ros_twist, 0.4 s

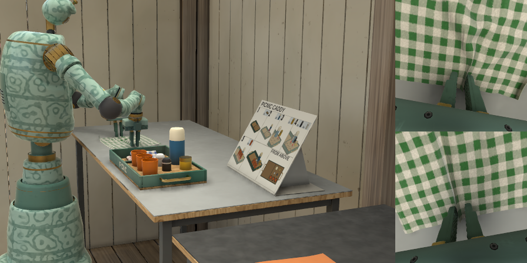R 401 -169 14, 0 13 -99, 100 5 0, 15. L 391 69 15, 0 -14 -99, -100 -3 1, 15. Base. Camera -322 -2605 556, 39 90 -19, 92 -39 0

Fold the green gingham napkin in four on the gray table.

right_twist: {linear: {x: 0.000, y: -0.002, z: 0.000}, angular: {x: 0.00, y: 0.00, z: 0.00}}
right_gripper: {position: 0.010}
left_twist: {linear: {x: 0.000, y: 0.000, z: 0.000}, angular: {x: 0.00, y: 0.00, z: 0.00}}
left_gripper: {position: 0.011}
cmd_vel: {linear: {x: 0.000, y: 0.000}, angular: {z: 0.000}}
